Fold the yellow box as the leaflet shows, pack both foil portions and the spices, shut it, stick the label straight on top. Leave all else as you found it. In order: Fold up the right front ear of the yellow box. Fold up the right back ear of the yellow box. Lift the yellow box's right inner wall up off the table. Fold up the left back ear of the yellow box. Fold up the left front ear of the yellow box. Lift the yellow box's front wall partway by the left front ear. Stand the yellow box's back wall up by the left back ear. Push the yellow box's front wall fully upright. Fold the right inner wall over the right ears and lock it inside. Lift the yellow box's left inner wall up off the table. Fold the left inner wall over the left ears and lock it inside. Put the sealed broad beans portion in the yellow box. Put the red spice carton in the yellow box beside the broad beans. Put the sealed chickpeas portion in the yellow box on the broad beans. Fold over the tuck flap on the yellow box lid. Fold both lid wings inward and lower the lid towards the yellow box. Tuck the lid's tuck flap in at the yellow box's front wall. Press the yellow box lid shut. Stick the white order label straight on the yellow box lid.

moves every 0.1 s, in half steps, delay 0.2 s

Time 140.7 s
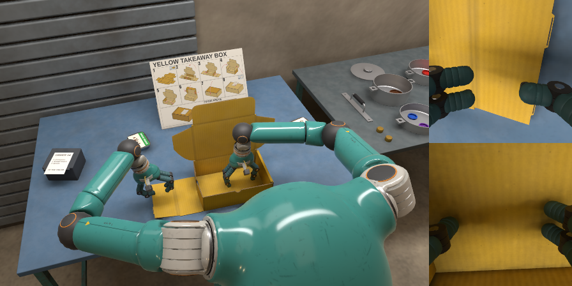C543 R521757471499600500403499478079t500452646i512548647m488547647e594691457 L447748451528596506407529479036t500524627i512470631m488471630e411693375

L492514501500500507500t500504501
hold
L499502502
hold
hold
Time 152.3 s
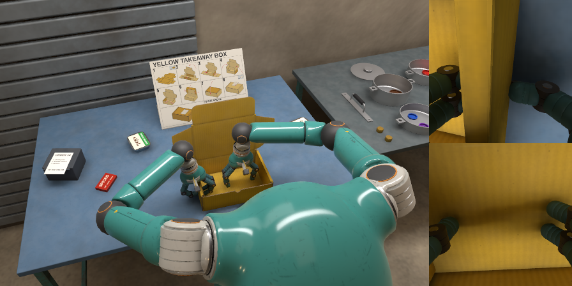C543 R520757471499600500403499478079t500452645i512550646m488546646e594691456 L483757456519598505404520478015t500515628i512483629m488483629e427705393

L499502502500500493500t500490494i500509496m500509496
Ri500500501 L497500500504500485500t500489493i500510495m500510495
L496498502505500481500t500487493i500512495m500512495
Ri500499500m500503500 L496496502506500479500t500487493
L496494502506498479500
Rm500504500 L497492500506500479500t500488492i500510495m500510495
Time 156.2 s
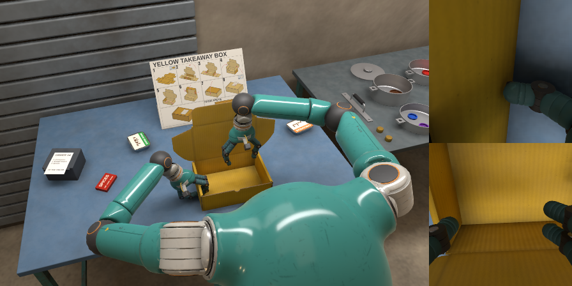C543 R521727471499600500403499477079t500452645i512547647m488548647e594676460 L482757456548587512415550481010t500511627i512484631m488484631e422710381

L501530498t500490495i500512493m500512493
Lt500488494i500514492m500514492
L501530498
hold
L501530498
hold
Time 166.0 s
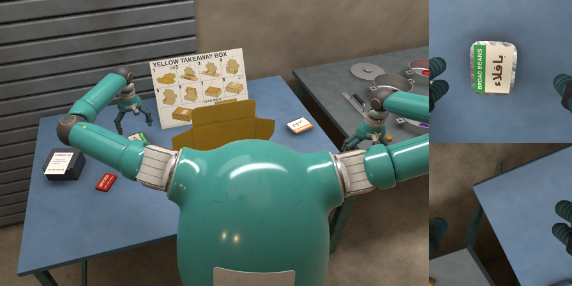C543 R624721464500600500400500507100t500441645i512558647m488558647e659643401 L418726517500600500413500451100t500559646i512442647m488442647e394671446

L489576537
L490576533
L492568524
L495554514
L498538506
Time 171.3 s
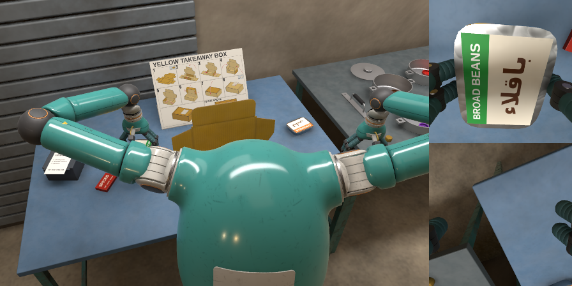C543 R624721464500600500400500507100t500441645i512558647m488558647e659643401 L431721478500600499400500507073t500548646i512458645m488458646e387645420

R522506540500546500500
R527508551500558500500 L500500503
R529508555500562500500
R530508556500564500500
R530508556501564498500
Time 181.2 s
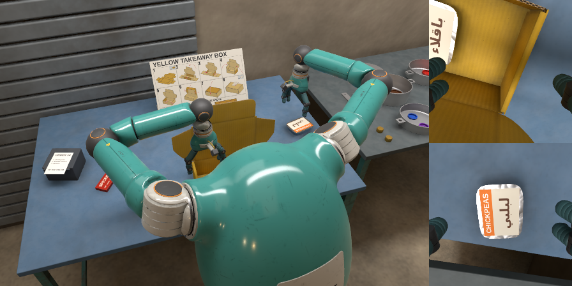C543 R581726543500600500451500587100t500441645i512558647m488558647e628664485 L486722458500600501412501453100t500559646i512442647m488442647e416672429

L383504469499472502500
L381508474499470502500
L382514490499470502500
L383520509499472502500
L385528528500472500500
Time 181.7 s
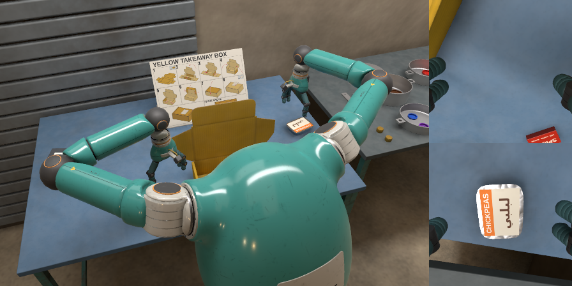C543 R581726543500600500451500587100t500441645i512558647m488558647e628664485 L454723449500600500428500430100t500559646i512442647m488442647e396669401

L392534543502472501500
L397540552500472503500
L399542556500474503500
L403542557502474501500
L407540555502476501500
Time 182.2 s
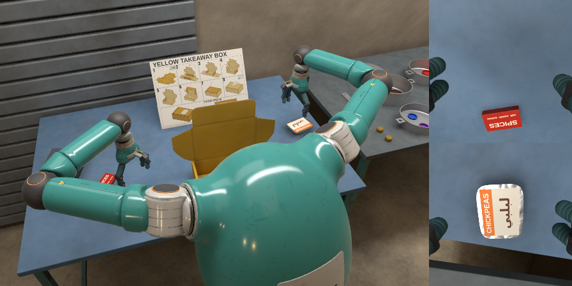C543 R581726543500600500451500587100t500441645i512558647m488558647e628664485 L423731457501600500450500414100t500559646i512442647m488442647e392670389

L421534548500480503500
L441526538500484503500
L470514523502490501500
L491504508
hold
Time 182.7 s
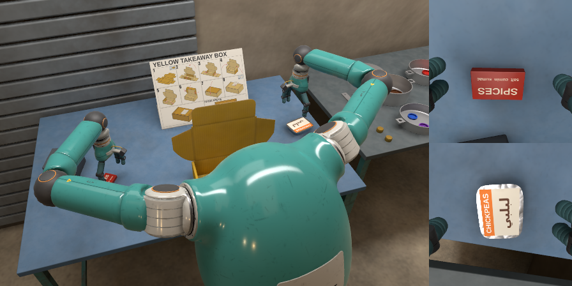C543 R581726543500600500451500587100t500441645i512558647m488558647e628664485 L401740471500600500468500405100t500559646i512442647m488442647e395676396

hold
L479516504
L461534508500498500500
L461546508
L470548507
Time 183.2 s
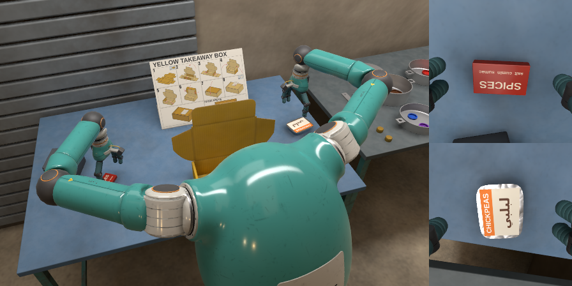C543 R581726543500600500451500587100t500441645i512558647m488558647e628664485 L398742472500600500470500405100t500559646i512442647m488442647e395677397

L482544504
L494536501
L500528500
L500520500
L500510500
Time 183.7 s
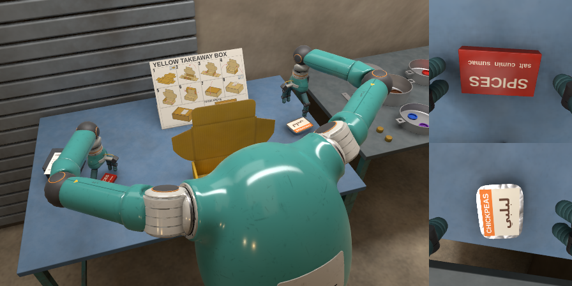C543 R581726543500600500451500587100t500441645i512558647m488558647e628664485 L391754474500600500471500404100t500559646i512442647m488442647e397683400

hold
hold
Lt500496500i500504500m500503500
Lt500495500i500505500m500504500
L500500500i500505500m500504500
Lt500497500i500505500m500504500
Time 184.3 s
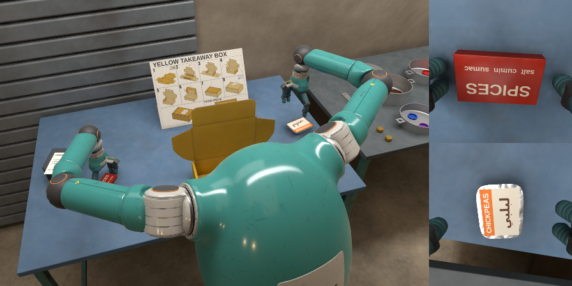C543 R581726543500600500451500587100t500441645i512558647m488558647e628664485 L391756474500600500471500404097t500557646i512444647m488443647e398684400

Li500505500m500504500
Lt500498500i500505500m500504500
Lt500498500i500505500m500505500
Lt500497500i500505500m500505500
Lt500497500i500505499m500505500
Lt500496500i500505497m500505500
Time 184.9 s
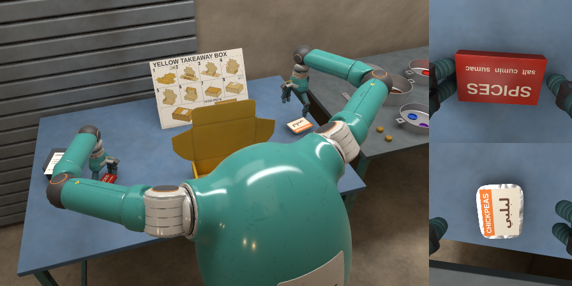C543 R581726543500600500451500587100t500441645i512558647m488558647e628664485 L391756474500600500471500404085t500553646i512452647m488450647e398684400

Lt500496500i500505495m500505498
Lt500501500i500501500m500505496
Lt500499500i500502500m500501500
Lt500495500i500504501m500502502
L500494500t500492500i500506500m500503502
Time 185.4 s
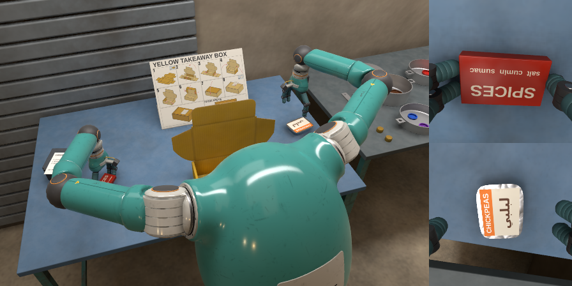C543 R581726543500600500451500587100t500441645i512558647m488558647e628664485 L391756474500600500471500404078t500551646i512456644m488456644e398684400

L500464500
L500430500t500493500i500506498m500505500
L502408501
L503402500i500506498e490450497
L515400497498510499500e491448496
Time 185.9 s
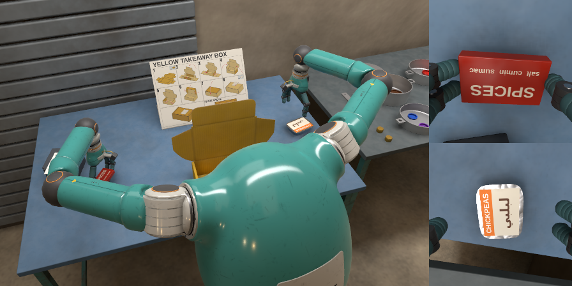C543 R581726543500600500451500587100t500441645i512558647m488558647e628664485 L391746474500600501471501404076t500550645i512457644m488456646e397681399

L533408490498522499500e493454490
L560430481500542500500
L585458472500560500500
L600482465498568499500
L602494465498570499500
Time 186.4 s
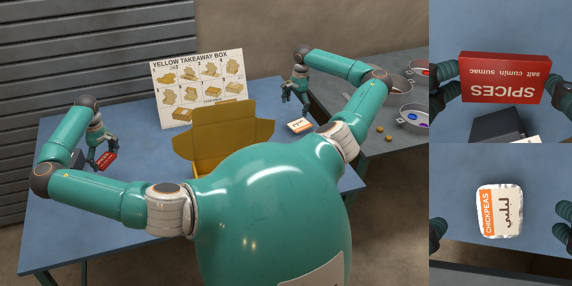C543 R581726543500600500451500587100t500441645i512558647m488558647e628664485 L401723470500600500449500414076t500550645i512458643m488457646e394669396

L602500465498572499500
L601500467500570500500
L603500468501570498500
L601500469500570497500
L601500474498570499500e512504537
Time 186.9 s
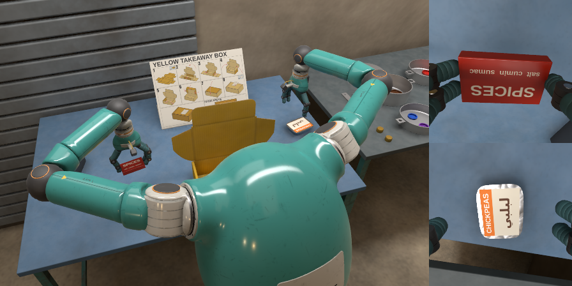C543 R581726543500600500451500587100t500441645i512558647m488558647e628664485 L429722460499600501407499464076t500550645i512458643m488457646e393668394

L600502478498570499500
L597504486498570499500
L596504490498570499500
L594506499500570500500
L592508508501570498500
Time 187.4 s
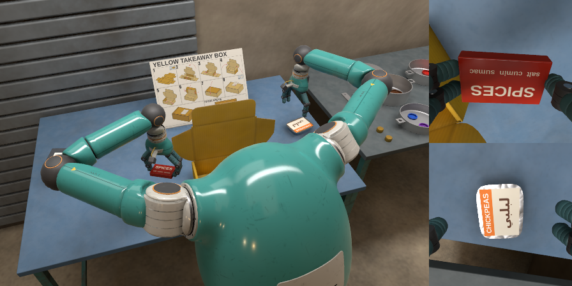C543 R581726543500600500451500587100t500441645i512558647m488558647e628664485 L453723454500600500403500523076t500550645i512458643m488457646e398671404

L589508518500570497500
L587510524498570499500
L585512527501568498500
L579512528501564498500
L566510525501556498500
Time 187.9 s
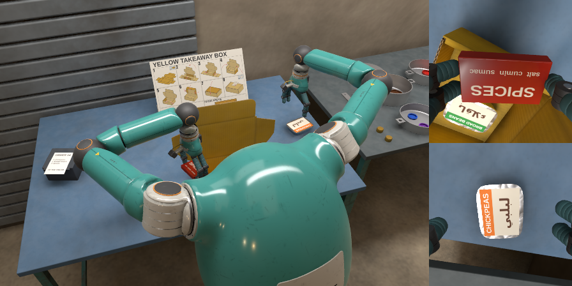C543 R581726543500600500451500587100t500441645i512558647m488558647e628664485 L480725457500600499443500582076t500550645i512458643m488457646e411675424

L553506520500544500500
L529504512500524500500
hold
hold
hold
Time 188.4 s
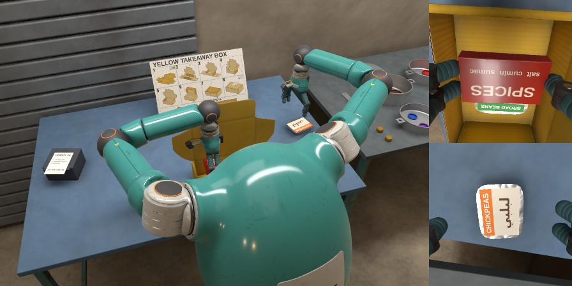C543 R581726543500600500451500587100t500441645i512558647m488558647e628664485 L494727463500600499479501598076t500550645i512458643m488457646e425676436

L500526503503500500500
L501554506
L500568503
L499568502
L500566500
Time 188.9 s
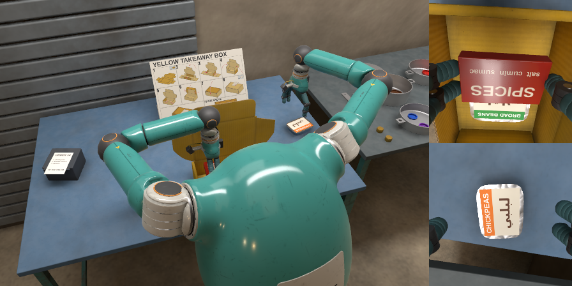C543 R581726543500600500451500587100t500441645i512558647m488558647e628664485 L494733463500600500479500598076t500550645i512458643m488457646e425680435

L500562500
L500556500
L501546498
L501530498
L500516500
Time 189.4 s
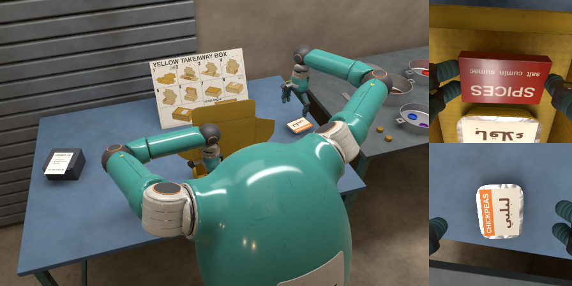C543 R581726543500600500451500587100t500441645i512558647m488558647e628664485 L494751463500600500479500598076t500550645i512458643m488457646e425689433

L500510500
L500510500
hold
hold
hold
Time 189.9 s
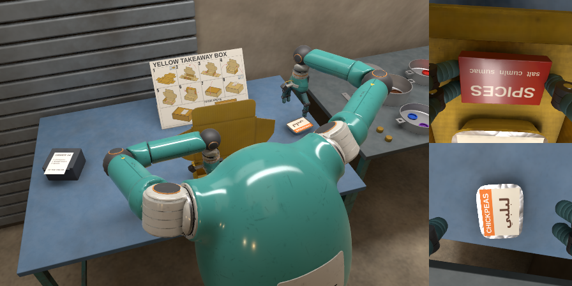C543 R581726543500600500451500587100t500441645i512558647m488558647e628664485 L494756463500600500479500598075t500550645i512458643m488457646e426692432

R511528506
R523556513
R531572516
R531574516
R527574513
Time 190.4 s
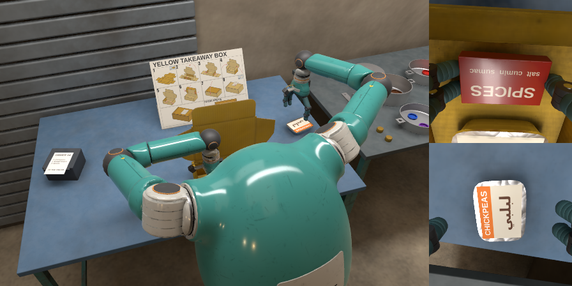C543 R583732544500600500451500587100t500441645i512558647m488558647e628666485 L494756463500600501479499598075t500550645i512458643m488457646e426692432

R523568513
R514558508
R506548502
R503534500
R502524501
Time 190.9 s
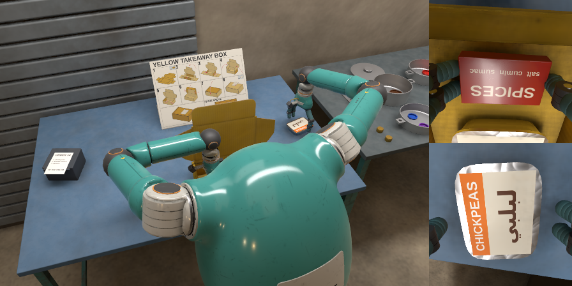C543 R590752548500600499451500587100t500441645i512558647m488558647e627675485 L494756463500600501479499598075t500550645i512458643m488457646e426692432

R500512500
hold
hold
hold
hold
Rt500507500i500495500m500496500
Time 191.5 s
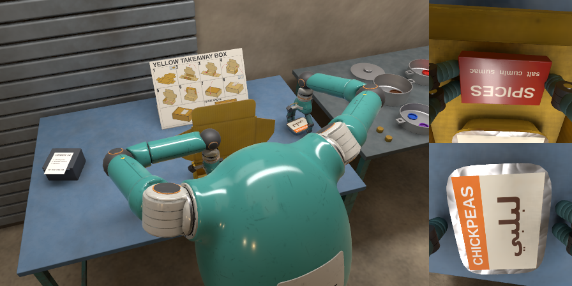C543 R590756548500600500451500587100t500441645i512558647m488558647e626677486 L494756463500600501479499598075t500550645i512458643m488457646e426692432

hold
Ri500495500m500495500
Ri500495500m500495500
Ri500495500m500495500
Ri500495500m500495500
Rt500502500i500495500m500495500
Rt500503500i500495500m500495500
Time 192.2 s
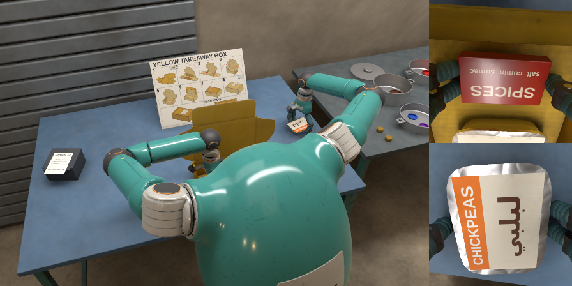C543 R590756548500600500451500587087t500447645i512551647m488551647e626677486 L494756463500600501479499598075t500550645i512458643m488457646e426692432

Rt500504500i500495499m500495499
Rt500504500i500495497m500495497
Rt500504500i500501500m500495495
Rt500502500i500497500m500499501
Rt500505501i500495501m500497503
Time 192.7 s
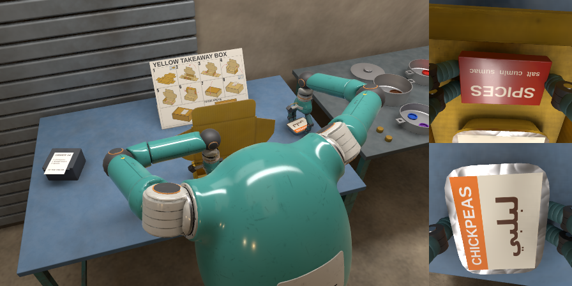C543 R590756548500600500451500587078t500450645i512545646m488545646e626677486 L494756463500600501479499598075t500550645i512458643m488457646e426692432

Rt500506500i500493500m500495503
R500482500t500507500i500493498m500492499
R500450500t500507500
R499420502m500495499
R499404502e510450497
